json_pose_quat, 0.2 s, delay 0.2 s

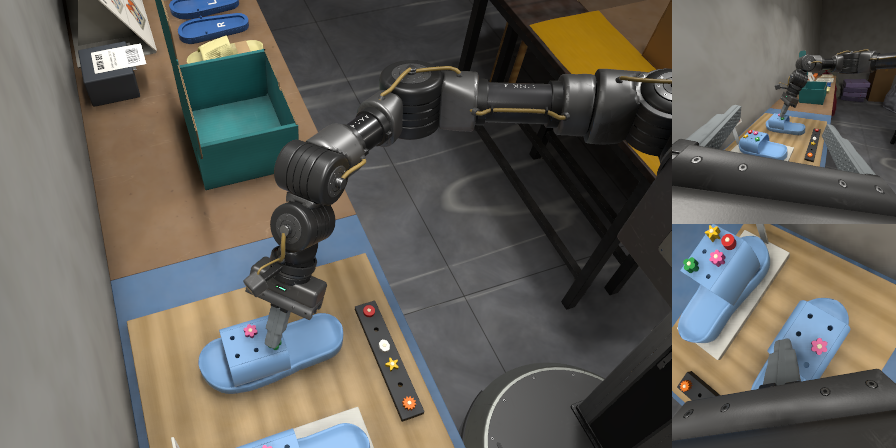R 704 -226 967, 37 36 -86, 70 -71 0, 0. L 509 167 1200, 39 -92 -7, -89 -35 -31, 110. Camera 787 211 1878, -22 -54 -81, -94 34 3
{"right": {"position": [0.704, -0.226, 0.967], "rotation": [0.101, -0.891, -0.365, -0.249], "gripper": 0.000}, "left": {"position": [0.509, 0.167, 1.200], "rotation": [0.285, 0.539, -0.495, 0.619], "gripper": 0.110}}

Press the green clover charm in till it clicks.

{"right": {"position": [0.704, -0.226, 0.959]}}
